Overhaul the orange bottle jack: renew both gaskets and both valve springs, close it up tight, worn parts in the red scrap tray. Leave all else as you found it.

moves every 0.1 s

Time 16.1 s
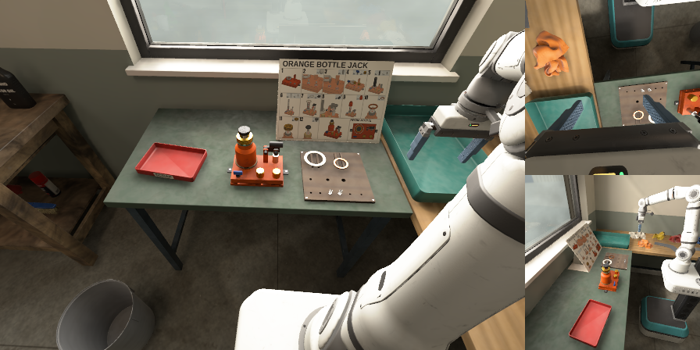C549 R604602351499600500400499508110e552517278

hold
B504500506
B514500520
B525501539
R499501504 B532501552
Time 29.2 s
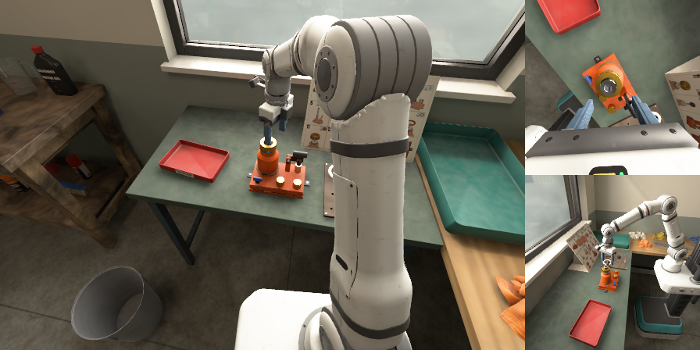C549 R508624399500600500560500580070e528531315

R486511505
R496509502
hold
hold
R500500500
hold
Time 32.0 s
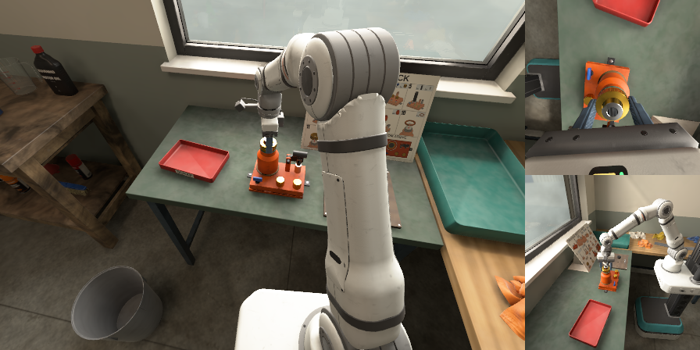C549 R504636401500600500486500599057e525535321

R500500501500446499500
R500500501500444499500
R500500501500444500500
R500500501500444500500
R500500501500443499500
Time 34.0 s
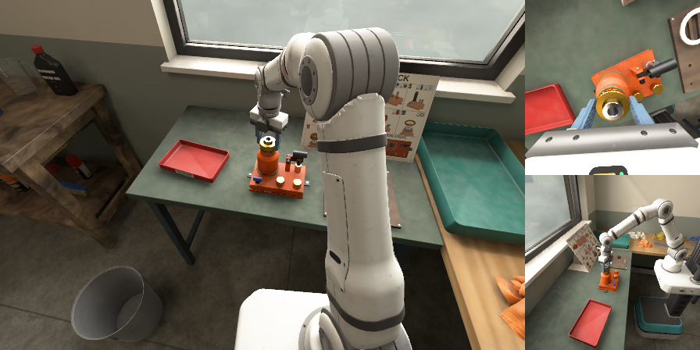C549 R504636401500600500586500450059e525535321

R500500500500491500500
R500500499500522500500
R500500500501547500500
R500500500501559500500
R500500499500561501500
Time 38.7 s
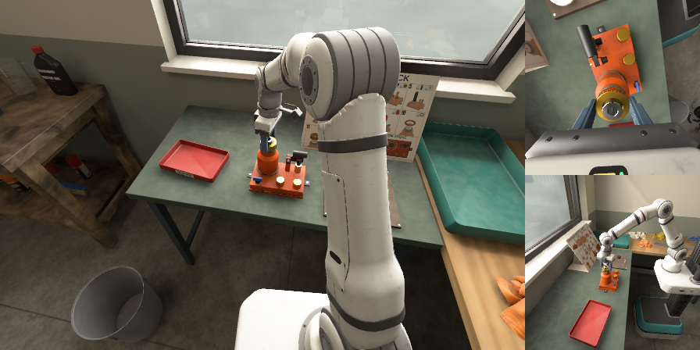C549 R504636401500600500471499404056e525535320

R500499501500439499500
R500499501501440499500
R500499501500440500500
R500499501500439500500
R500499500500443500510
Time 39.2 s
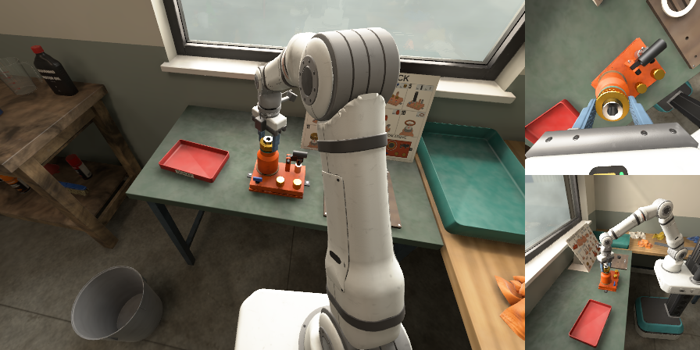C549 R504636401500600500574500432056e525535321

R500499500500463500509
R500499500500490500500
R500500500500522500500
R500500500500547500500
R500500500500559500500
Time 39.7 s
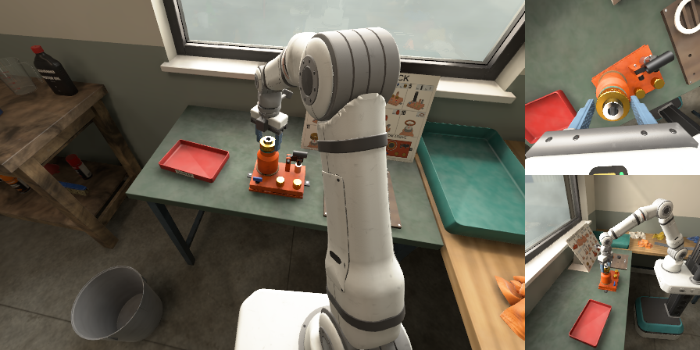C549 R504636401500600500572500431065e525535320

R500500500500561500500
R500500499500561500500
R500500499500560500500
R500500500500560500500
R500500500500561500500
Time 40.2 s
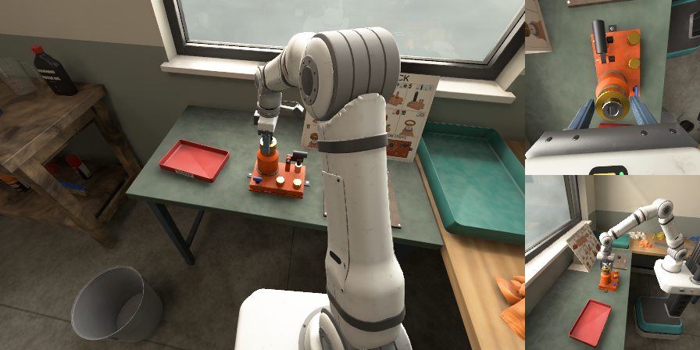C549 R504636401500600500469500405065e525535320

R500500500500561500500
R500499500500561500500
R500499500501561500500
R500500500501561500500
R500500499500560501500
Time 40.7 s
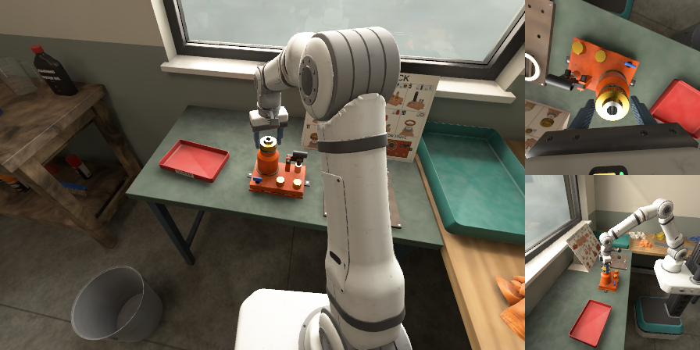C549 R504636401500600500401500487065e525535320

R500500500500560501500
R501500500500561500500
R500500500500561500500
R500500500500561501500
R500500500500561501500
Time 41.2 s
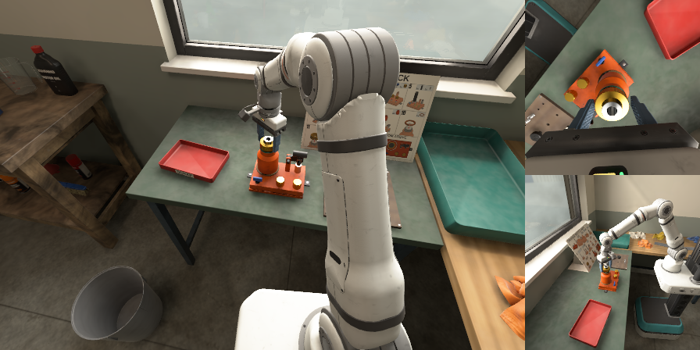C549 R504636401500600500436500577065e525535320

R500499499500561500500
R500499499500561500500
R500500500501560500500
R500500500501556500479
R500500500500536500500
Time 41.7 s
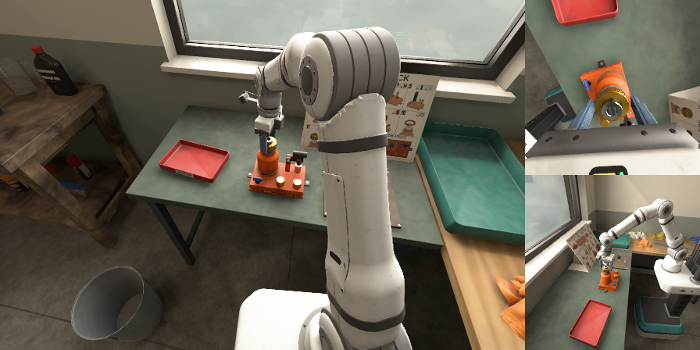C549 R504636401500600500549500587065e525535320

R500499500500511500500
R500500500500478500500
R500499500500453500500
R500499500500441500500
R500499500500439500500
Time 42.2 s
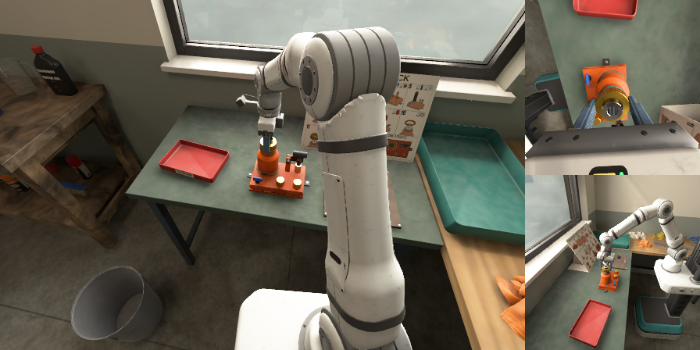C549 R504636401500600500507500600056e525535320

R500499501500439500500
R500499501500439499500
R500499501500439499500
R500499501500439499500
R500499501500440499500
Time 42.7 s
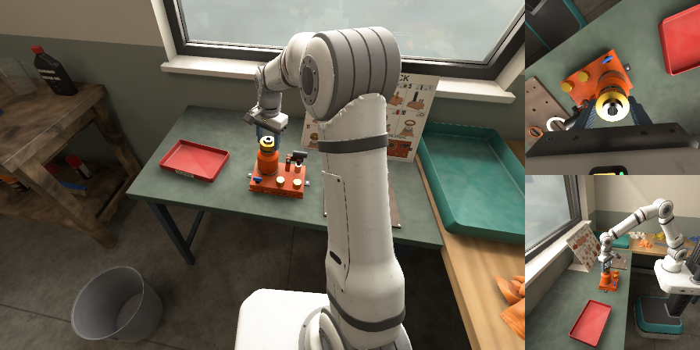C549 R504636401500600500419500559056e525535320

R500499501500440499500
R500499501500439499500
R500499501500439499500
R500499501500439499500
R500499501501439499500
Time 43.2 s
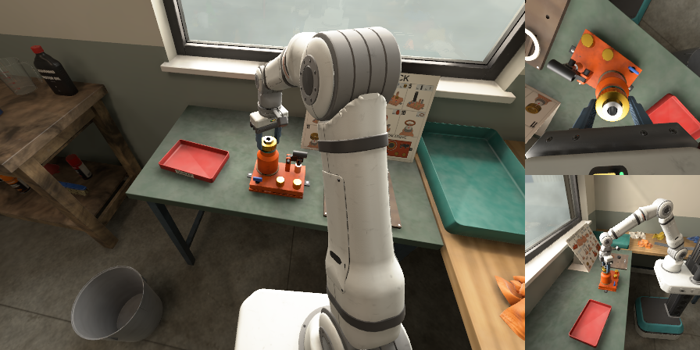C549 R504636401499600499418499443056e525535320

R500499501501439499500
R500499501501439499500
R500499501501439499500
R500499501501439500500
R500499501501439500500
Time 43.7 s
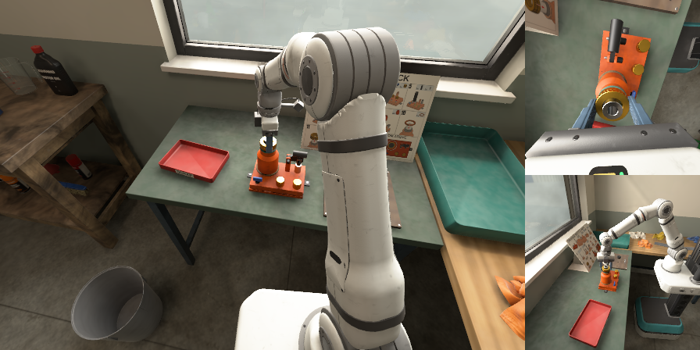C549 R504636401500600499516499401056e525535320

R500499501501440500500
R500499501501440500500
R500499500501443500510
R500499500501463500509
R500500500500486500500
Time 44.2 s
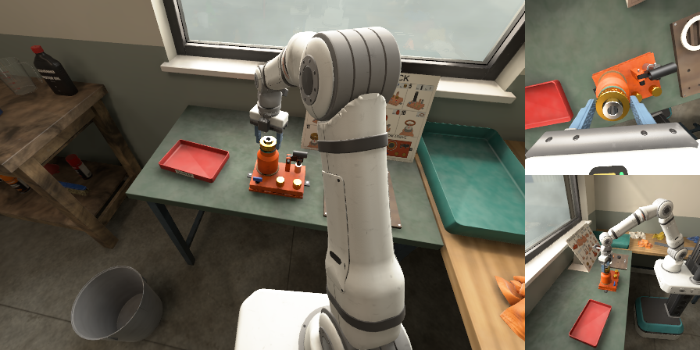C549 R504635401500600500591500458066e525535320

R500500500500497500500
hold
hold
hold
hold
R500500500500525500500
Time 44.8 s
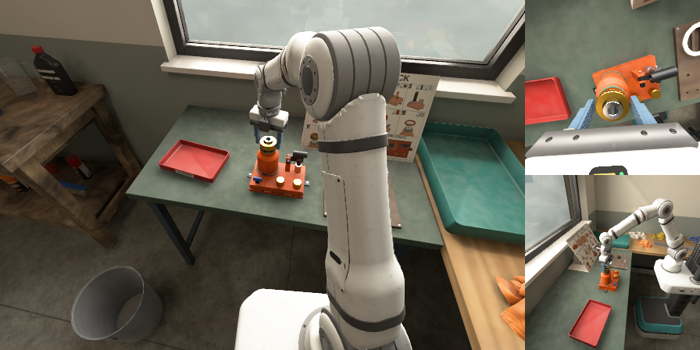C549 R504635401500600500592500460065e525535320

R500500500500550500500
R500500500500560500500
R500500500500561500500
R500500499501561500500
R500500499501561500500
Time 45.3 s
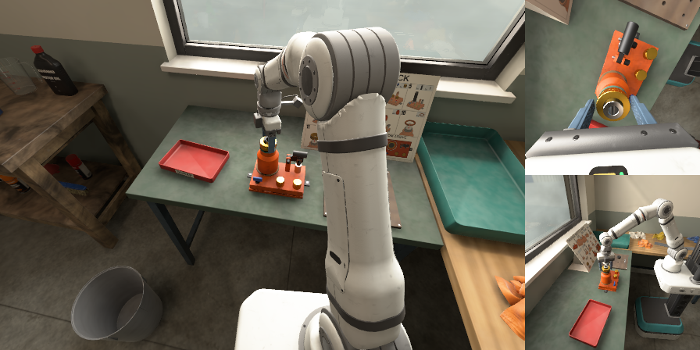C549 R504636401500600500513500401065e525535320

R500499500500561501500
R500499500500561501500
R500500500500561500500
R500500500500560500500
R500500500500560501500
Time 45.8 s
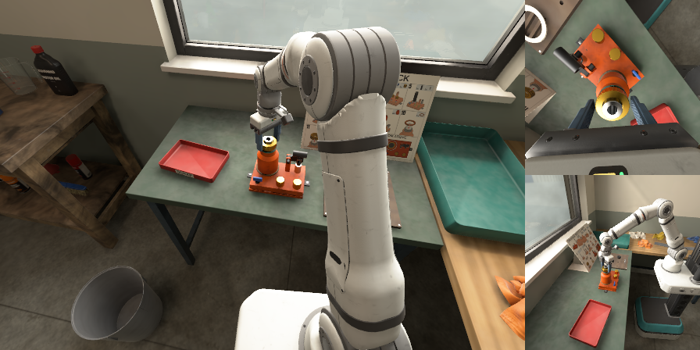C549 R504635401500600500417500445065e525535320

R500500500500561501500
R500500499500561500500
R500500500500561500500
R500500500500561500500
R500499500500561500500
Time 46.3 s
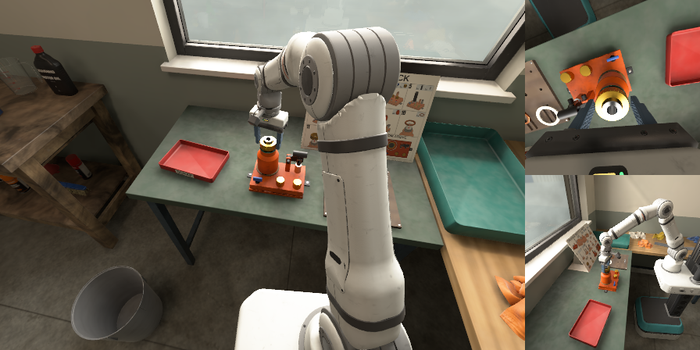C549 R504635401500600500414500552065e525535320

R500500500500560501500
R500500500501560501500
R500500500500561500500
R500499499500561500500
R500500500500561500500
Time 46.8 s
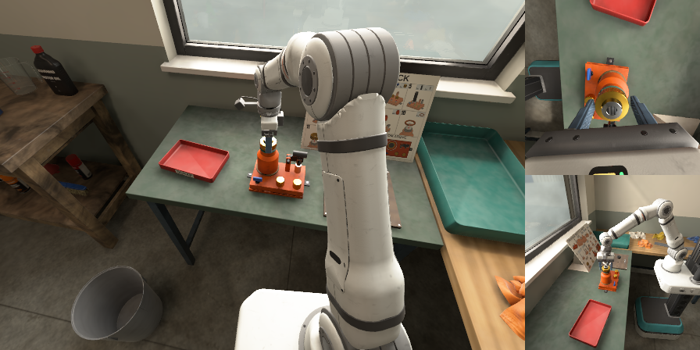C549 R504635401500600500509500600065e525535320

R500500500501557500479
R500500500500536500500
R500499499500514500500
hold
hold
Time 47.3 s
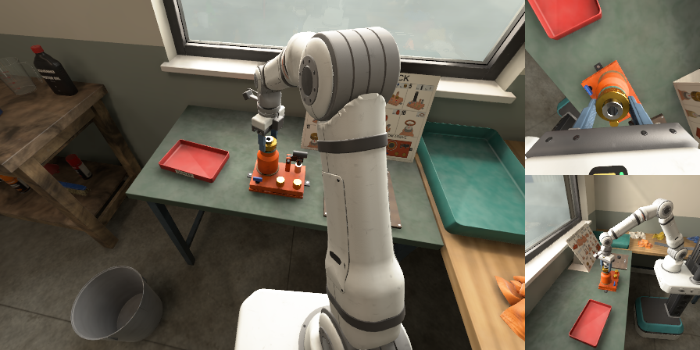C549 R504636401500600500560500580056e525535320

hold
hold
R500499500500475500500
R500499500500450500500
R501499500500440500500
R501499500500440500500
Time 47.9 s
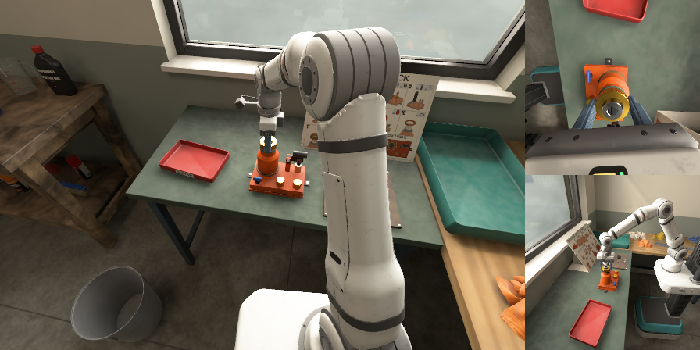C549 R504635401500600500495500600056e525535320

R501499501500439500500
R501499501500439500500
R501499501500439500500
R501499501500440499500
R500499501500440499500
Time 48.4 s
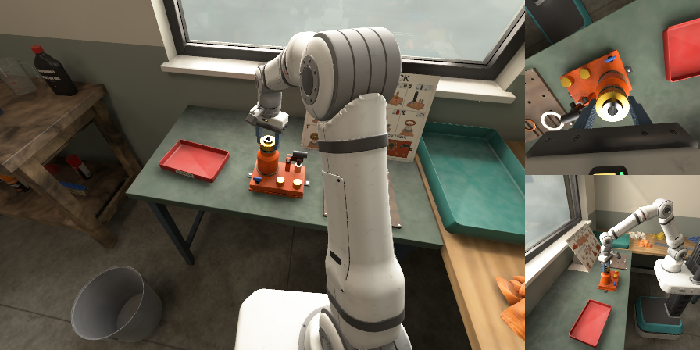C549 R504635401500600500408500540056e525535320

R500499501500439499500
R500499501500439499500
R500499501500439499500
R500499501500439499500
R500499501501439499500
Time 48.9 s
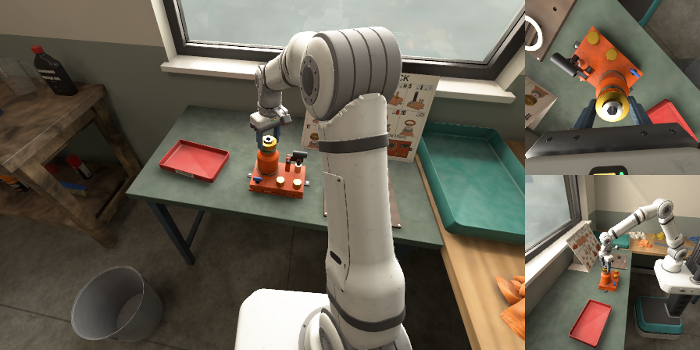C549 R504635401499600500425499434056e525535320

R500499501501439499500
R499499501501439499500
R499499501501439499500
R499499501501440499500
R499499501501440499500
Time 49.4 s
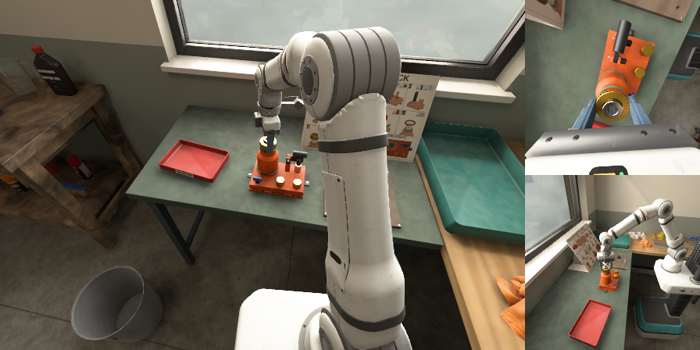C549 R504635401500600499526499403056e525535320

R499499501501439500500
R499498500501439500500
R499498500501439500500
R500497500501439500500
R500496500500443500500
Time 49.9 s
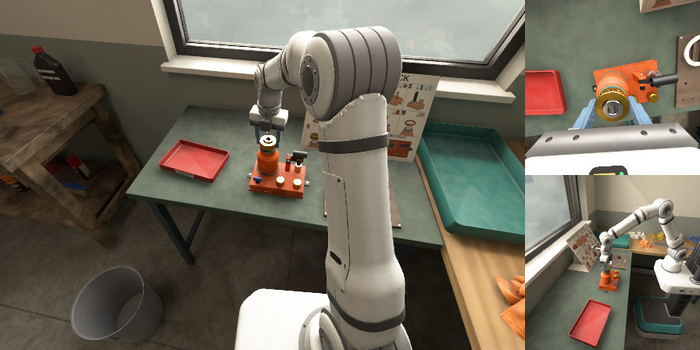C549 R504635401500600500596500471056e525535320

R500497500500464500500
R500498500500487500500
hold
hold
R500489499
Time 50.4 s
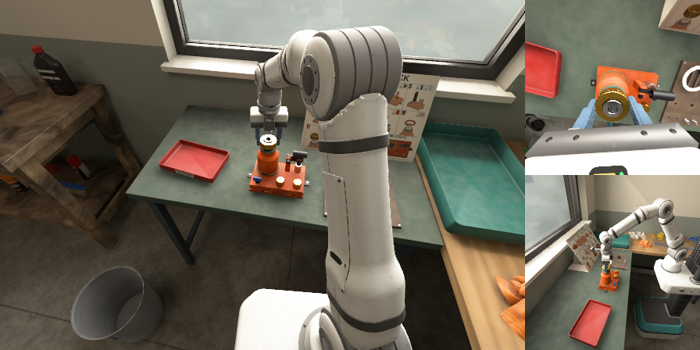C549 R504634401500600500600500503056e525534320

R500478499
R498467498
R494465497
R485476494
R475492490500501500500
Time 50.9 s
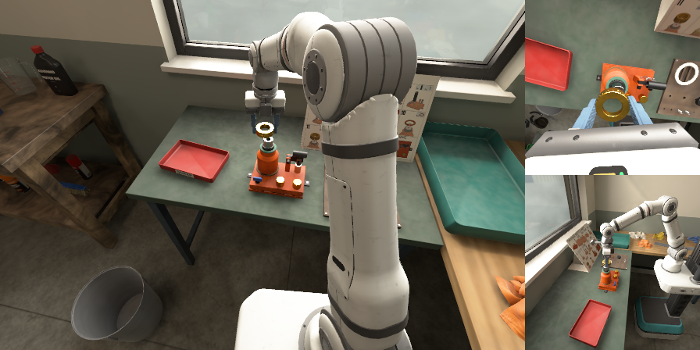C549 R500620399500600500600500503056e525531315

R466510486500505500500
R461521484500511500500
R460527483500520500500
R461531483500529501500
R465534485500533501500
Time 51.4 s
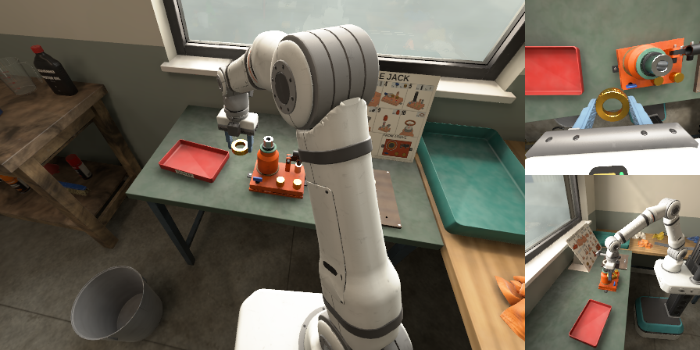C549 R482632391500600500597500474056e516533314

R469538487500532500500
R475543490500528500500
R481547492500523501500
R487548494500514501500
R491549496
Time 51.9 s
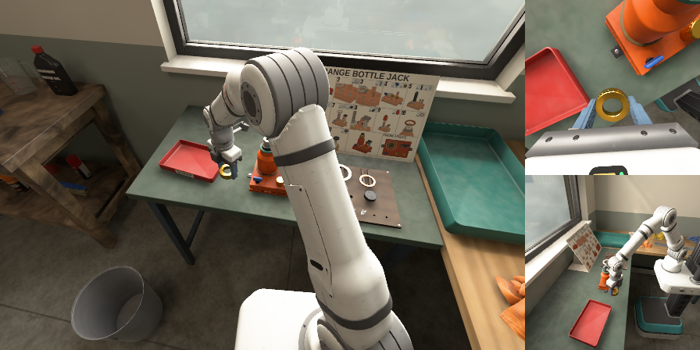C549 R469658386500600500575500434056e507541321

R495545498
R498538499
R500527499
R500518499500500500510
R500509500500500500509
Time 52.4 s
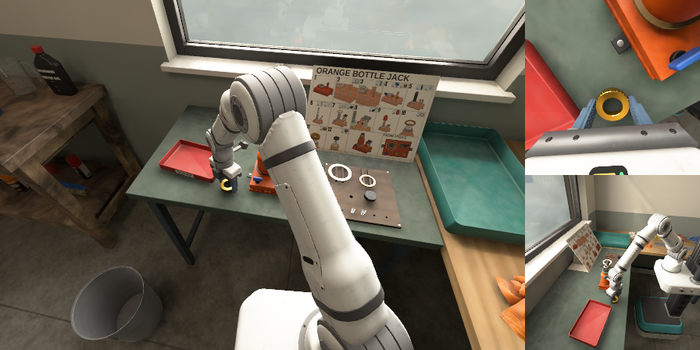C549 R468674385500600500575500434062e502550328

R500504500
hold
hold
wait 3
R500488500
R501476501500501500500
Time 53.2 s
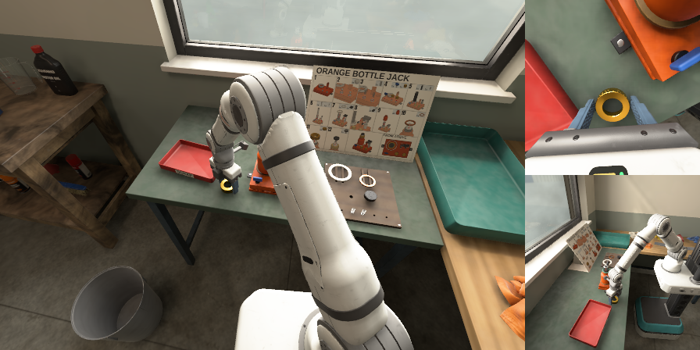C549 R468673385500600500575500434065e502550328

R504462504500505500500
R509455508500511500509
R517454515500519500500
R525457521500526500500
R532462523500529500500
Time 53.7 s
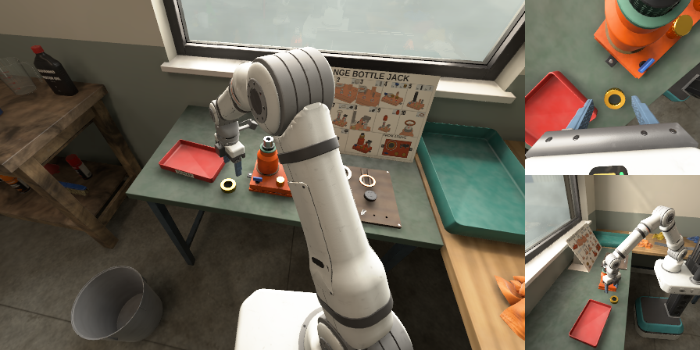C549 R475651392500600500555500416073e510541323

R536465522500530500500
R539467518500529500500
R541470513500528500500
R541474508500525500500
R538480504500520499500
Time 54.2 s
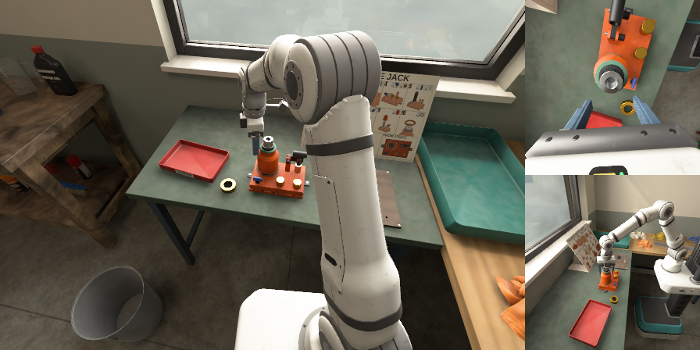C549 R493636400499600500510500400074e521535320

R529493502500512499500
R519506500
R509515500500501500500
R503516500500500500471
R500511500
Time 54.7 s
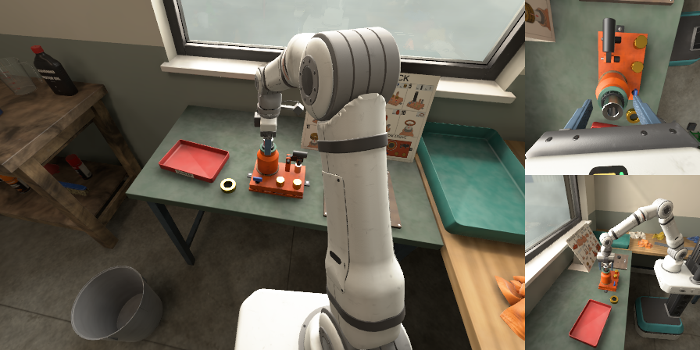C549 R504637401500600500494500400074e525535321

R500505500
hold
R500500500
hold
hold
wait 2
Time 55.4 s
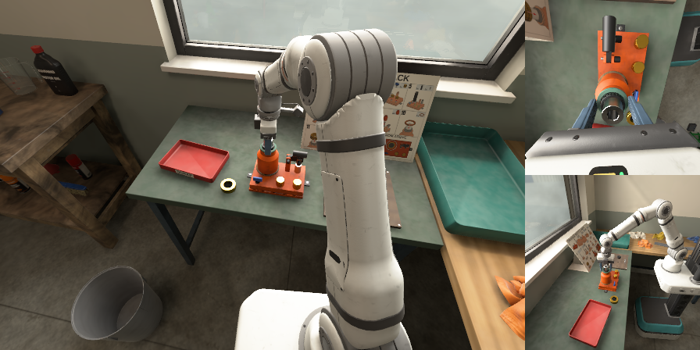C549 R504638401500600500495500400056e525536321

R500489500
R500477500
R499465500
R496463500
R486471501
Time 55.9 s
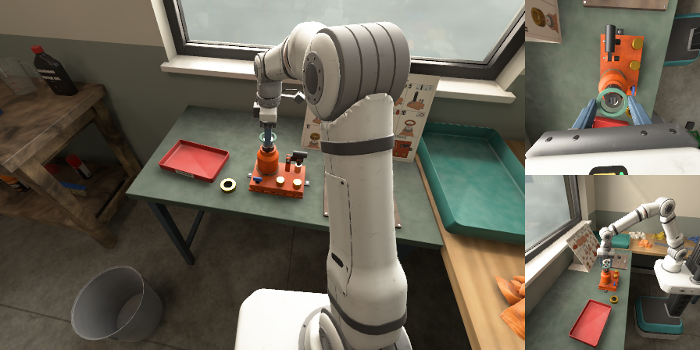C549 R504626401500600500495500400056e526532317

R475486503
R463503506500501500500
R456516507500504500500
R454524506500514500500
R454528506500524501500
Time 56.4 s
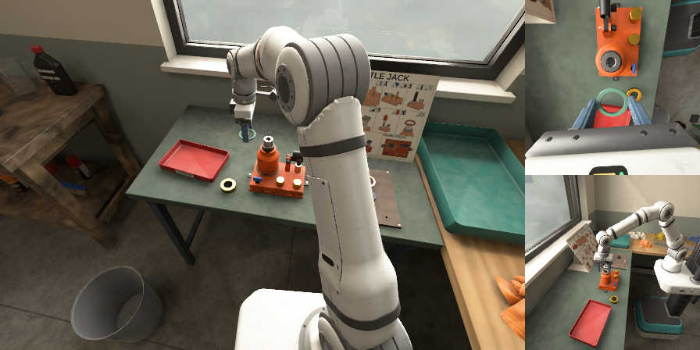C549 R485628404501600500485500401056e517538322

R455529506500530501500
R455529506500533501500
R455530506501535500500
R456531506501534500500
R457532506500527501500
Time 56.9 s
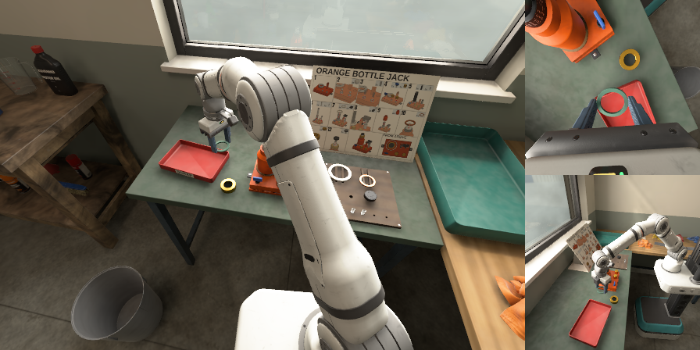C549 R460644407501600500432501427056e502552331

R459533506500519501500
R461536505500511501500
R465538504
R474539503
R484537503
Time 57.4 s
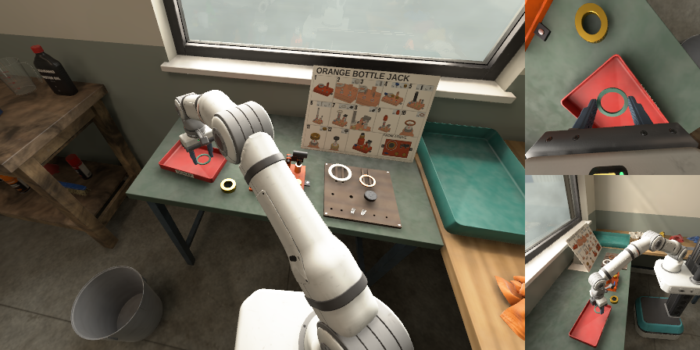C549 R441664409500600499419500441056e490572337

R493529501
R498520500
R500510500
hold
hold
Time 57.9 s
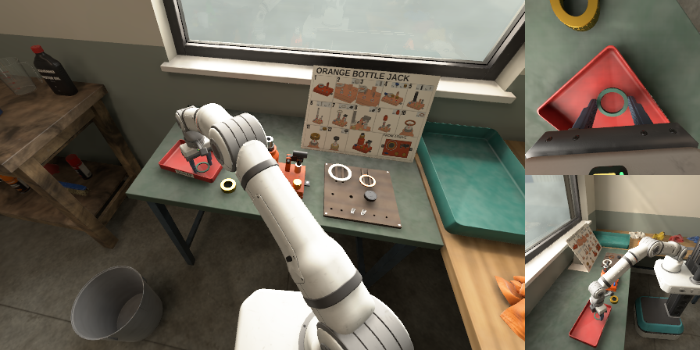C549 R439674410500600500420500441056e488578339

hold
hold
R500499500500500500510
R500499499500500500509
hold
hold
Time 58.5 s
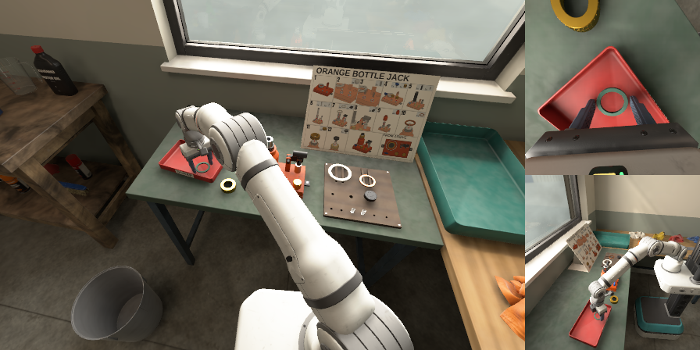C549 R439674410500600500420500441065e488578339

hold
hold
R501500500
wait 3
R500489500
R501477500
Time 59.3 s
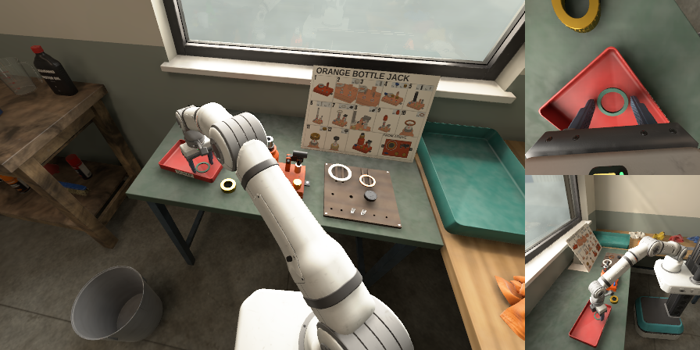C549 R440672410500600500420500441065e488577339

R505463499
R512456498500500500507
R521453497500499500500
R528456495500498499500
R535460495500494499500
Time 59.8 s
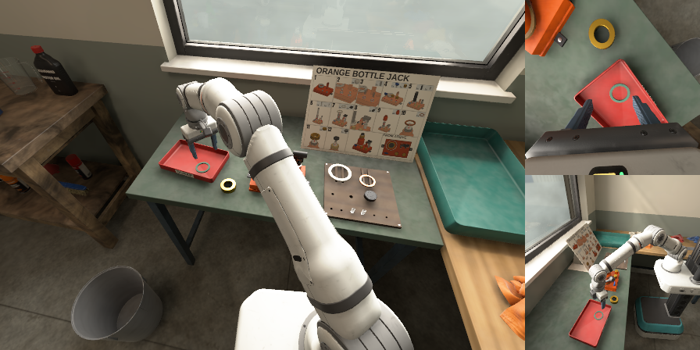C549 R448650408500600500420500439072e495562334

R540465495500490500500
R543469494500488500500
R545472493500488499500
R546473493500488499500
R546474493499488500500
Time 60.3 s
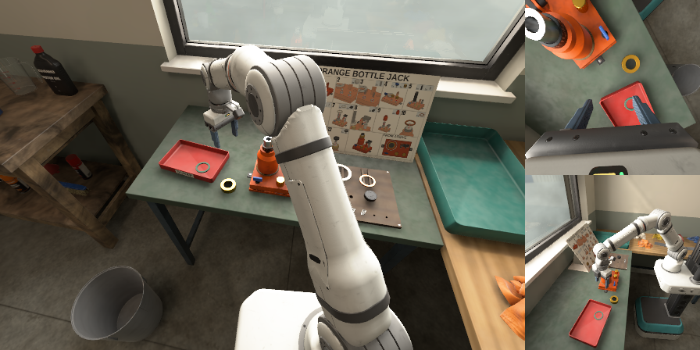C549 R471634405500600501435500424072e509544326

R547475493499489500500
R548478494500491499500
R548483494
R547492493
R539507494
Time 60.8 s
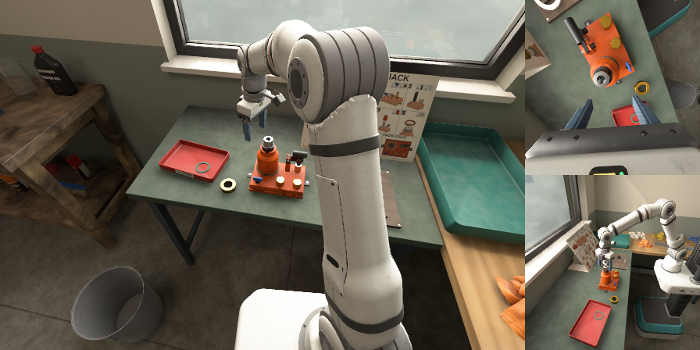C549 R496624402500600501445500417072e522534318

R529522496
R516532499
R506535500
R501529500
R500521499500500500472
